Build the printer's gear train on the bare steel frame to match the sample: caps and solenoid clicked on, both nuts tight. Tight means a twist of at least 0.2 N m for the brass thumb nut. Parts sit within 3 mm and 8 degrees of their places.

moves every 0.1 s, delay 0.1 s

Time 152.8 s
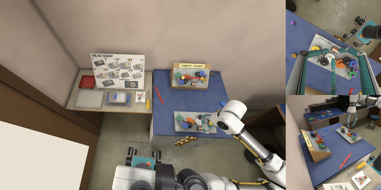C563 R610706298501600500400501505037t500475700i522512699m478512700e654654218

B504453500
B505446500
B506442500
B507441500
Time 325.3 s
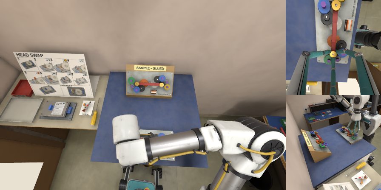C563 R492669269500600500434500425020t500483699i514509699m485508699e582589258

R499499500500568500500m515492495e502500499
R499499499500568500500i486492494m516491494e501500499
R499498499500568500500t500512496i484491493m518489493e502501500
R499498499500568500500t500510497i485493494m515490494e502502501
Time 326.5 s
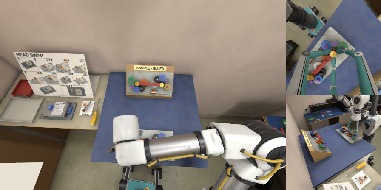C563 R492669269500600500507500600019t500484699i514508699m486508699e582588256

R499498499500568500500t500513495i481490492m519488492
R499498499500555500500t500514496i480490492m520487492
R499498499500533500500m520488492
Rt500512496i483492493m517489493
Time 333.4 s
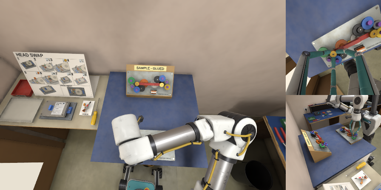C563 R492669269500600500529500404020t500483699i515508699m486508699e583604269

R499498499500568500500e503470477
R499498499500567500500e501470476
R499498499500567500500i487493495
R499499499500567500500i486492495m513492495
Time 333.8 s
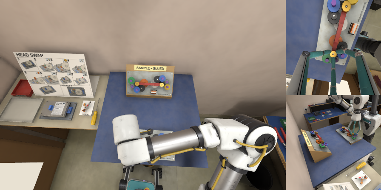C563 R492669269500600500450500414020t500483699i514508699m486508699e583593260

R499499499500568500500i487493495m512492495e499485486
R499498499500567500500e500494494
R499498499500567500500i486492495m513492495e501501500
R499498499500567500500i487492495m512492495e501502501
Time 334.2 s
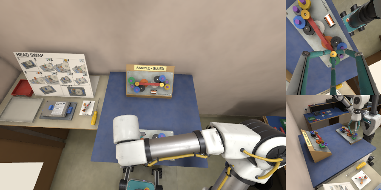C563 R492669269500600500402500478020t500483699i514508699m486508699e582588257

R499499499500568500500i486492495m513492495e501501500
R499498499500568500500t500512496i484491494m515490494e501501500
R499498499500567500500t500514496i482489493m517489493e503503502
R499498499500567500500t500515495i481489492m518488492e503503502
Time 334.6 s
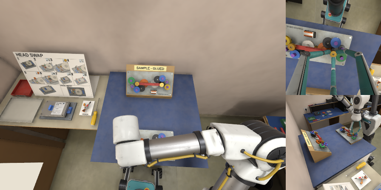C563 R492669269500600500418500557019t500484698i514508699m486508699e582588256

R499498499500567500500t500514495e502500500
R499498499500568500500t500509497i487492495m512492495e502500499
R499498499500568500500t500511496i485491494m514491494e502502501
R499498499500568500500t500510497i486492495m513492495e502502501
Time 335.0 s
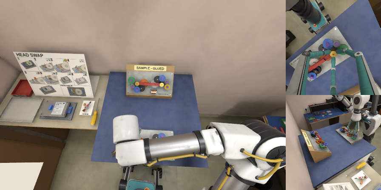C563 R492669269500600500486500599019t500484698i514508699m486508699e582588257

R499498499500567500500t500512497i483491494m515490494e503500499
R498498498500567500500t500510497i485492495m512491495e502500499
R498498499500555500500t500509497i486493495m511492495
R499498499500533500500t500510497i485492494m513491495
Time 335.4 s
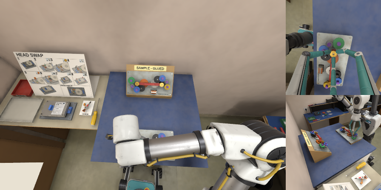C563 R492669269500600500562500578020t500484699i515508699m486508699e582587256

R499498499500514500500t500509497i486493495m512492495
Ri487492495
hold
hold
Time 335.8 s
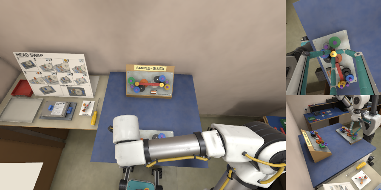C563 R492669269500600500577500564021t500483699i515508700m486508699e581586255

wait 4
Rt500505499i493496498m506496498
Rt500501500i500500501m500500501
Rt500499500i501500500m499500500
Rt500498500i501501500m499501500
Rt500498499i502501499m498501499
hold
Rt500499500
Rt500499501i501501500m498501500
Rt500498501i501501500m498501501
hold
R498499499500487500500
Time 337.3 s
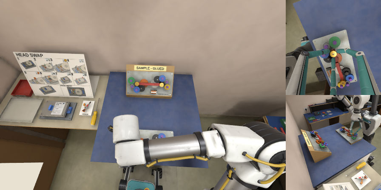C563 R492669269500600500577500564029t500479699i518510699m482511699e581586255

R499499499500466500500
R499499499500446500500
R499499499500436500500
R499499499500433500500
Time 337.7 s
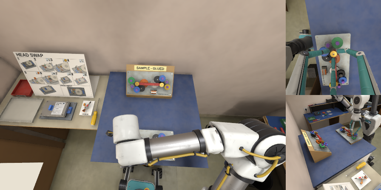C563 R492669269500600500542500591030t500479699i518511699m481511700e583594262

R499499499500433500500e502534525
R499500499500433500500
R499500499500432500500
R498500499500432500500e498532521
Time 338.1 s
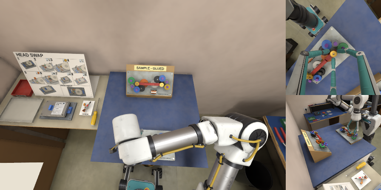C563 R492669269500600500462500593030t500479699i518511699m481511700e583606271

R498500500500432500500
R499499499501433500500e496524513
R499499499501433500500e498516508
R499499499501433500500e502505502
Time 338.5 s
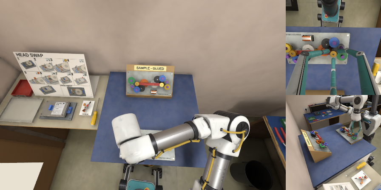C563 R492669269499600500406499535030t500479699i518511699m481511700e581615275

R499499499500432499500e501504502
R499499499500432499500e500504502
R498498499500432500500e501503501
R498499498500433500500e502500499
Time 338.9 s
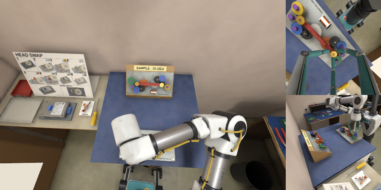C563 R492668269500600500411500455030t500479699i518511699m481511700e580615275

R499499499500433500500e502502500
R499499499501433500500e503500499
R499500499500432500500e502507503
R499500500500432500500e502505502
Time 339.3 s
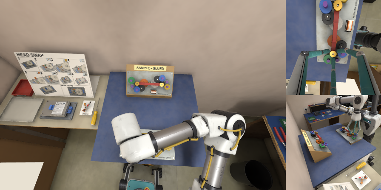C563 R492669269500600500472500404030t500479699i518511699m481511700e581615276

R499499499500432500500e503502500
R499498499501432500500e502502500
R499498498501432500500e503502500
R499500499500433500500e503500499
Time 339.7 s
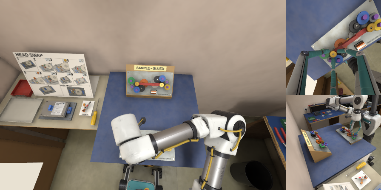C563 R492668269500600500553500415030t500479699i518511699m481511700e580615276

R499500500500433500500e501504501
R499499499500445500500
R498499499500466500500
hold
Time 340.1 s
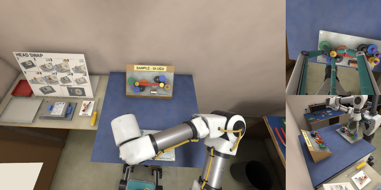C563 R492668269500600500596500473030t500479699i518511699m481511700e580617277

R499499499
hold
hold
hold
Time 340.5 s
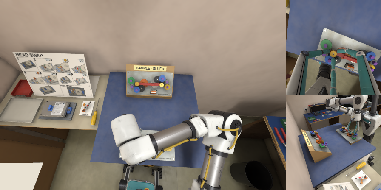C563 R492668268500600500598500479030t500479699i518511699m481511700e580617277

hold
R499500499
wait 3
Rt500502500i498499500m503498500
Rt500504500i496498500m505497500
Rt500504500
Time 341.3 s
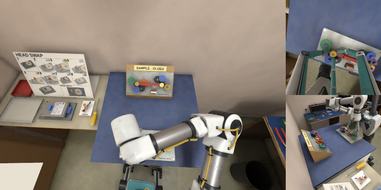C563 R492669268500600500598500479025t500480699i517510699m484509700e580617277

Rt500504500i497498500m504498500
Rt500502499m504498498
Rt500506498i492495498m509495497
Rt500511496i487492495m514492494
Rt500512496i486492494m515491494
Rm515491494
hold
Rt500510497i488493495m514492495
hold
R499499499500504500500
R499499499500523500500e506488492
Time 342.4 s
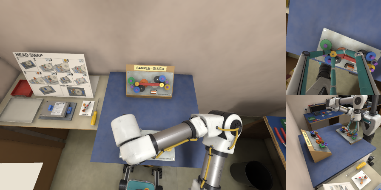C563 R492669268500600500598500479020t500483699i514508699m486508699e580617277

R499499499500545500500
R498499499500561500500e509472483
R498499499500566500500
R499499500500567500500e508469479
